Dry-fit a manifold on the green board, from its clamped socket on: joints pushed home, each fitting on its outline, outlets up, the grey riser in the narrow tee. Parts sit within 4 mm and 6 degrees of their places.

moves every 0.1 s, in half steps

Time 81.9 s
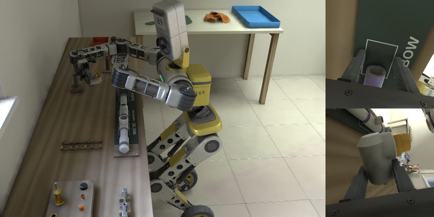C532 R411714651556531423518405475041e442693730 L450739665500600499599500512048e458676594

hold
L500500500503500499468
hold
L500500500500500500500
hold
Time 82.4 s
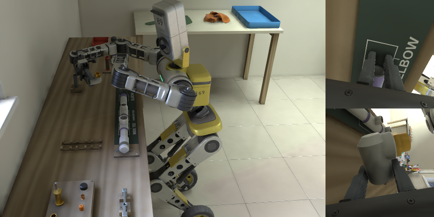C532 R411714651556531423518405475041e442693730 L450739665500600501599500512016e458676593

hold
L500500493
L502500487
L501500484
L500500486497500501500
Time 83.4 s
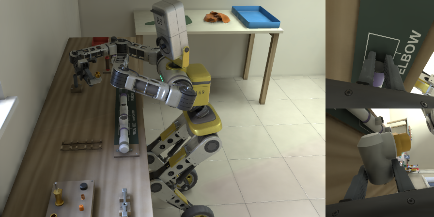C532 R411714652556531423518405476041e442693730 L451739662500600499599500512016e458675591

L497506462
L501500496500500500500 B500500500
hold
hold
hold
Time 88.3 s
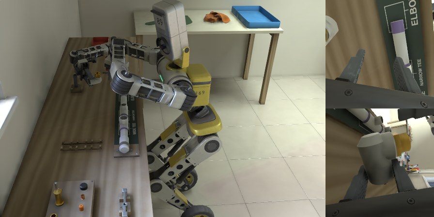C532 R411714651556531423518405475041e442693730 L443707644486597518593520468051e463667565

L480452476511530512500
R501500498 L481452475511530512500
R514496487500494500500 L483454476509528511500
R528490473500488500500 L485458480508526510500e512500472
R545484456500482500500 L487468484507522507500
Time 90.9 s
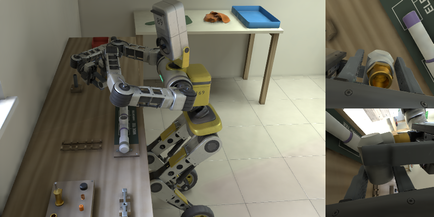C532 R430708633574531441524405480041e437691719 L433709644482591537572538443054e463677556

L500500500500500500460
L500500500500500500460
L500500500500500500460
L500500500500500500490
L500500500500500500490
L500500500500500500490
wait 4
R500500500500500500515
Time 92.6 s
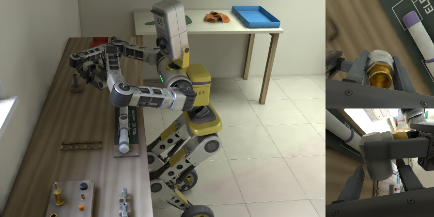C532 R428707634574531441524405480056e437691719 L433709644482591537572538443040e463677556

R443482548505500506500
R441488549515502513497 L501504506499496497500
R451502546521506522500 L507510515499490494500
R460510543526506525497 L512518528498482492500
R462510541526506525500 L517526539496476488500
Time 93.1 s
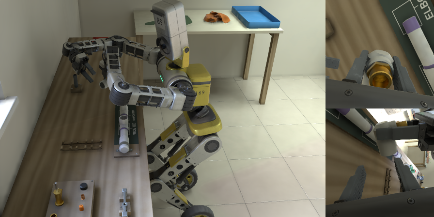C532 R413705648566550444536413466051e437684718 L435711647483592535578535448040e462676559

R460508540526506525500 L518532544495472487500
R460510543527508528500 L520534548495468487500
R460510543527508528497 L522532549496468485500
R459508545528506527500 L523532548496468485500
R458508544528506527500 L521534546496468485500
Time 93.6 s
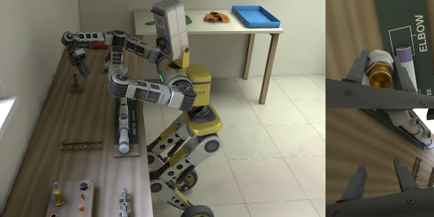C532 R402707660547577457552436443048e439676718 L440720660487596526594521472040e458675574

R459506542526506525500 L520534548496470485500
R459506545526506525496 L522532549497470483500
R459506545527506528500 L522532549497468483500
R459504545527506528500e510474502 L523534548496468485500e502504557
R459504545526508525500e510474500 L522536545495470487500
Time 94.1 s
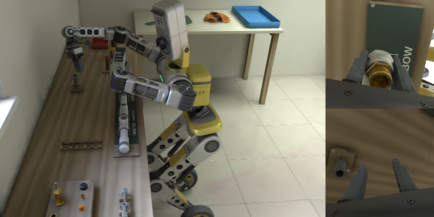C532 R391709672523595477561468428044e441670718 L447730673495598519600505501040e458678591

R458504544526508525497 L516538530498478489500
R460504543526506525500 L509540508499488494500
R467502538521504522500 L505530496
R473500528515504517500 L502514497
R483500517510504510500 L501504498501500498500
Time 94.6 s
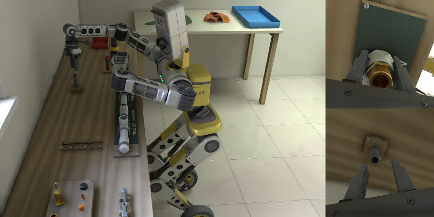C532 R382710682503600496561495421041e443666719 L449738676498599517599500512040e457681595

hold
R499500502502500501500 L500498500
hold
hold
R501500498 L500502493499500502500
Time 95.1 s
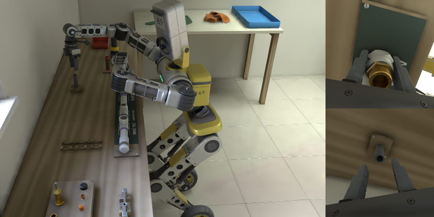C532 R380710684500600499560499420041e443666719 L449738676499598518599499512040e457681595

L499504487
L499502480
L503500475
L504500469
L505502465
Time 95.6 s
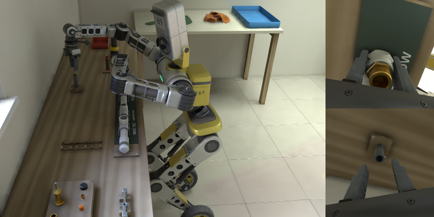C532 R380710684500600499560499420041e443666719 L450739671498598518599500512040e457681589

L502502465494500498500
L500506468491500499500
L498508467488498499500
L497510462487498498500
L497510462
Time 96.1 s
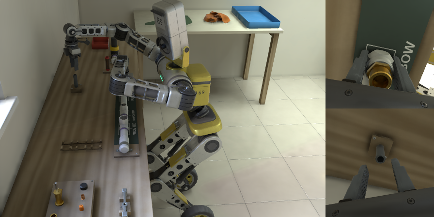C532 R381710685500600499560499420041e443666719 L450739667498599516599500512040e456681585

R499500494
L499506477491498499500e502490497
R500498493 L498502492497500501500
R501498496 L499500502
R502498501 L499498509500500500500
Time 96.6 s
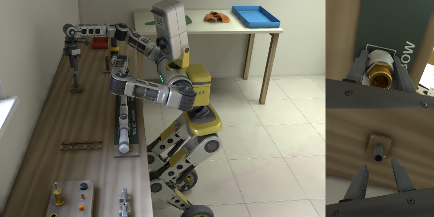C532 R380710683500600499560499420041e443666718 L450739667498599516599500512040e457681586

R501500503
hold
R499502504 L499498509
hold
R499504502 L498498510500500500515
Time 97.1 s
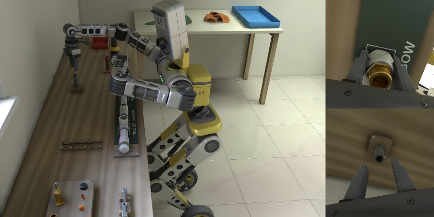C532 R381710684500600499560499420041e443666719 L450739667498599516599500512040e457681586

R498522496 L499498509
R497544498500498500500 L499494509
R496558502 L498474506
R499558502 L499448502
R502552501 L500416493
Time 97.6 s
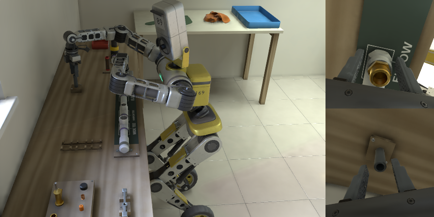C532 R380721684500600499560499420041e442670721 L450733668498599517599500512055e457678586

R501542498 L501414481500500500500
R500524500 L494410469e513456475
R500506500502500501460 L490408459e516456467
L485410448e516462463
R500500500500500500500 L480418438e516472455
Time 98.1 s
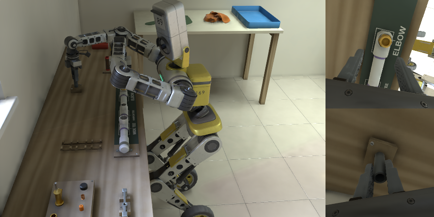C532 R380727684500600500560500420021e441672722 L448709658498599517599500512055e461667578

L474440421e515482443
L471462409
L469482401
L469494398
L467500397
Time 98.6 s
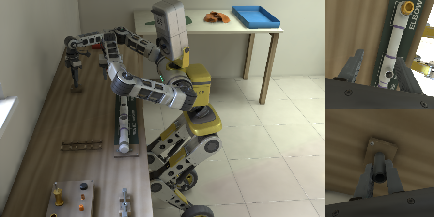C532 R380727684500600500560500420021e441673722 L440699633498598517599500512055e465668559

L467502397
L467504397e527516436
L467508397e529516440
L467524400e529524444
L468540405
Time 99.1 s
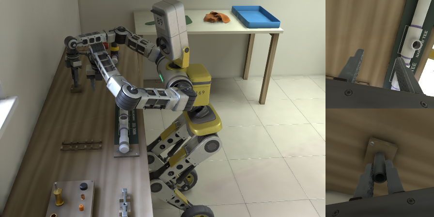C532 R380727684500600500560500420021e441673722 L430702605498599517599500512055e472674541

L473552416
L477560428
L483556447
L490542466
L496522485
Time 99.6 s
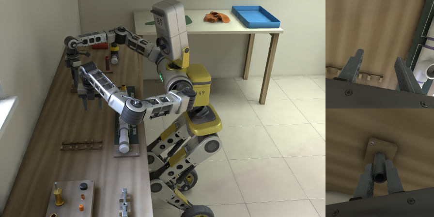C532 R380727684500600500560500420021e441673722 L425716587498599517599500512055e477683532

hold
hold
hold
R500476500
R502452497
R517438485500504500500
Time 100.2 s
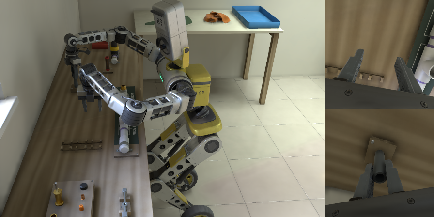C532 R380722683500600500560500420021e442671721 L424716587498599517599500512055e477683532

R536440469500508500500
R557456449500512500500e517466504
R573474436500514500500e518468505
R581484432500516500500e515472503
R582486430498516499500e512474496
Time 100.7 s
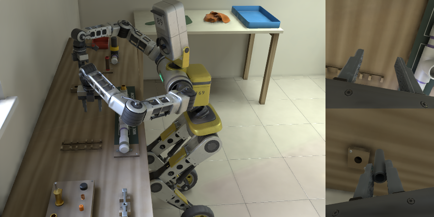C532 R396711670499600500551501414021e446662722 L424716587498599517599500512055e477683532

R582486430498516499500
R581486429498516499500
R581484429498516499500
R582484430500516500500
R582486430500516500500
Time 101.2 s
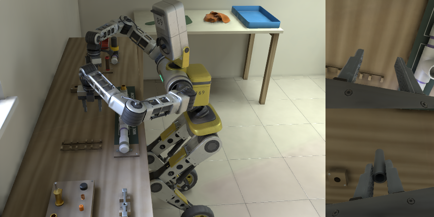C532 R419707650499600500537500407021e448655716 L424716587498599517599500512055e477683532

R579486431500516500500
R579486431498516499500e513464450
R579484431498516499500e518462447
R579484431500516500500
R581486432500516500500
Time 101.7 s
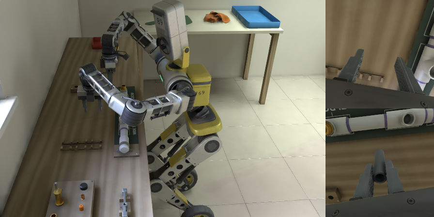C532 R441703631499600500523500403021e452645702 L424716587498599517599500512055e477683532

R578488433498516499500
R572492438498514499500
R548510458498510499500
R525526478
R507522493500502500500
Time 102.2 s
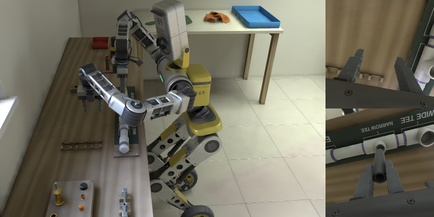C532 R456704617499600499512500401021e455641689 L424716587498599517599500512055e477683532

R501508498
hold
hold
R497504501498500499500
R497512501499500497500
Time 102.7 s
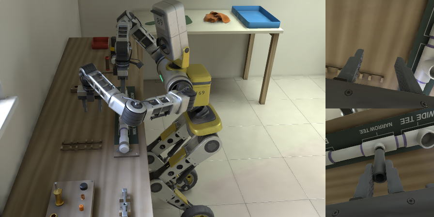C532 R456706617499600499512499401021e455641689 L424716587498599517599500512055e477683532

R497520501
R500524500
R500524500
R500524500
R501524503
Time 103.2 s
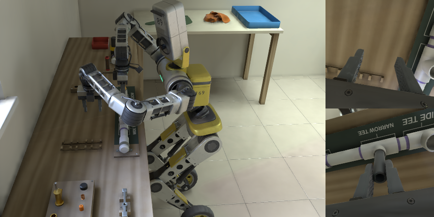C532 R456712617500600500512500401021e453643688 L424716587498599517599500512055e477683532

R501520503501500498500
R501512503
R501508503503500499500
hold
hold
R501508503503500499520
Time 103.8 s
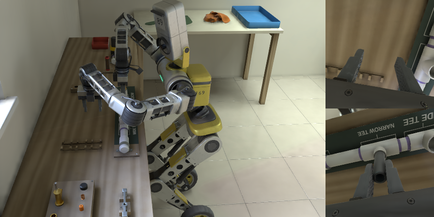C532 R456714617500600500512500401021e452644688 L425716587498599517599500512055e477683532

hold
hold
hold
R500488500
R500470500
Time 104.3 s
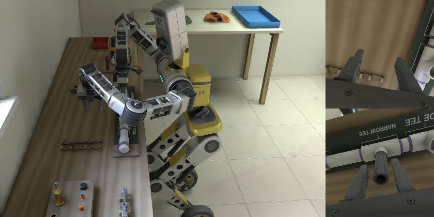C532 R456714617500600501512501401041e452644687 L424716587498599517599500512055e477683532

R500448500
R500430500e520478509
R500420500e524476507
R500418500
R500428500
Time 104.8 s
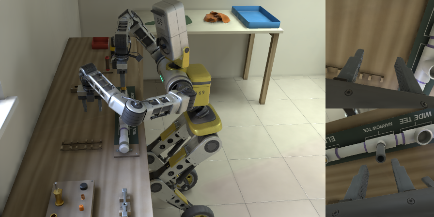C532 R456695617500600501512501401041e457639689 L424716587498599517599500512055e477683532

R500446500
R500468500
R500488500
hold
hold
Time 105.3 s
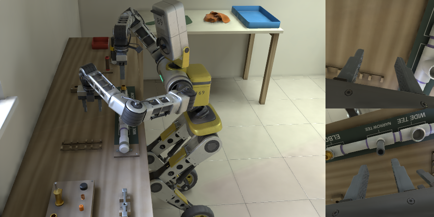C532 R456687617500600501512501401041e459637689 L424716587498599517599500512055e477683532

hold
hold
hold
hold
hold
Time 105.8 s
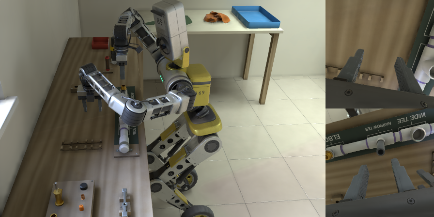C532 R456687617500600501512501401041e459637689 L424716587498599517599500512055e477683532

hold
hold
hold
hold
hold
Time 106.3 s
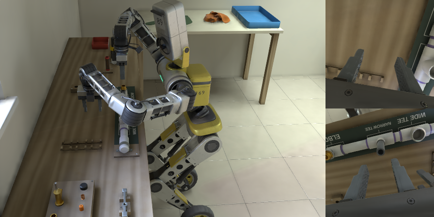C532 R456687617500600501512501401041e459637689 L424716587498599517599500512055e477683532

done
